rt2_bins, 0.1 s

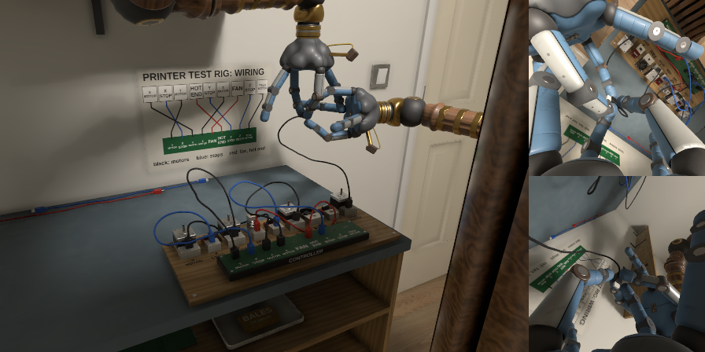R 625 -178 238, 33 94 0, 0 0 100, 24, tips 0 -21 178, 146 0 157, 0 22 179, -145 0 159. L 626 -158 247, -1 0 -100, -100 0 1, 6, tips 0 13 178, 116 0 177, 0 -13 178, -116 0 177. Base. Camera -176 386 451, 82 -44 -37, -47 -88 1

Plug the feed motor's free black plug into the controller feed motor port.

0 128 128 128 128 128 128 236 128 129 128 128 128 128 128 127 128 128 128 128 128 128 128 128 128 128 255 128 128 128 128 128 128 128 128 128 128 128 128 128 128 128
